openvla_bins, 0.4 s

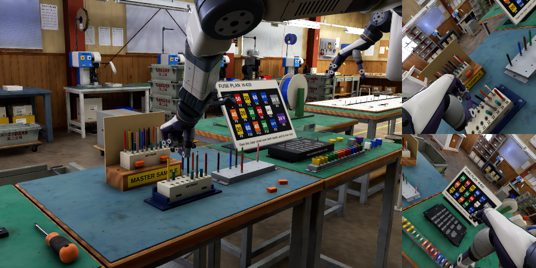R 547 -220 1363, -2 98 20, -80 -14 58, 96, tips 15 -12 123, 21 106 124, 4 106 125, -13 107 122, -28 104 102. L -54 63 991, -6 96 28, 47 27 -84, 0, tips 17 -37 105, 19 -53 108, 7 -45 62, -10 -43 56, -22 -42 51. Base. Camera 372, 2 -98 -20

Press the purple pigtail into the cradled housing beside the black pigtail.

128 128 128 128 128 128 255 128 128 128 128 128 128 128 128 128 128 128 128 128 128 128 128 127 128 128 128 128 0 129 122 124 130 133 125 128 128 128 128 128 128 128 128 128 128 128 128
